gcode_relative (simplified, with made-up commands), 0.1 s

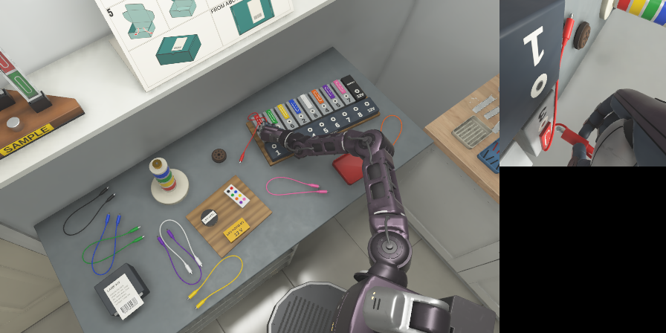R 545 -543 90, 55 -75 -38, 81 59 0, 1, tips 14 29 91, 15 47 92, 5 37 53, -9 36 47, -19 35 43. Base. Camera 283 125 1261, 19 -38 -91, -91 -41 -2

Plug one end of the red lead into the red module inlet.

G91 G1 X-0.1 Y0.0 Z-1.0 A0.0 B0.0 C0.0 S0.0
